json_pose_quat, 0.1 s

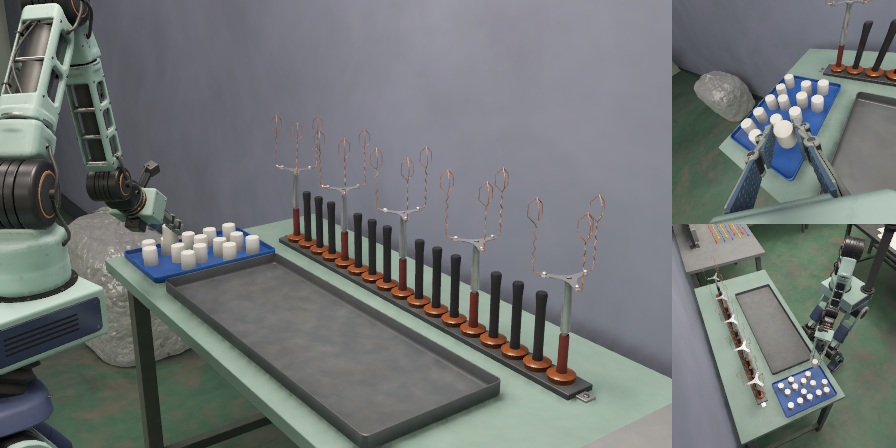R 494 282 121, 71 39 -58, 48 -88 0, 32. Base. Camera -505 -1156 696, 70 64 -32, 67 -74 -2
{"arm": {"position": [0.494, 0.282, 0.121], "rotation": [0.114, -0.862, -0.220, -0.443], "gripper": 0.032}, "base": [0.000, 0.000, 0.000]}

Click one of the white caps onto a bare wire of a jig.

{"arm": {"position": [0.510, 0.248, 0.160], "rotation": [0.095, -0.859, -0.177, -0.470], "gripper": 0.000}}
